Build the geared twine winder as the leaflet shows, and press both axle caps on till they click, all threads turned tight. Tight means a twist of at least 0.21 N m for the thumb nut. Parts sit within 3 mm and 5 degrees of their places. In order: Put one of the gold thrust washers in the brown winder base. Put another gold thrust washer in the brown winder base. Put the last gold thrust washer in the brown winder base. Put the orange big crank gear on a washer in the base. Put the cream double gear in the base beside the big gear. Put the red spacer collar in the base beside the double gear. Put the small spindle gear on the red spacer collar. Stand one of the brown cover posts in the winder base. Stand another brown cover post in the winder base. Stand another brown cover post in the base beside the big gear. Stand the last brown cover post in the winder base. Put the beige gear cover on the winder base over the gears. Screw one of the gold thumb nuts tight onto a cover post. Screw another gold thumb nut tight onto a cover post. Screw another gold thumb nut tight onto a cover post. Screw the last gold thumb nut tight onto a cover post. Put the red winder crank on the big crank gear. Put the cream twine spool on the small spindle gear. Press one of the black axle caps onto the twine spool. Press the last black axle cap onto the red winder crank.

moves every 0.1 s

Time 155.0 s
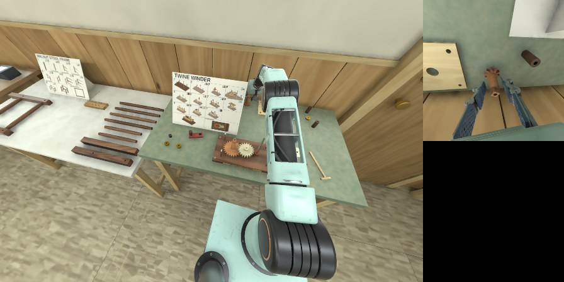C555 R562659449496590544400499493040e548568337

R500500500500500500460
R500500500500500500465
hold
hold
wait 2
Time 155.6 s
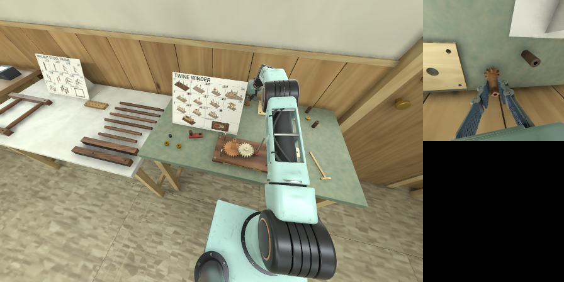C555 R562659449496590544400499493023e548568337

R500493500
R501486498
R506478488
R511476478
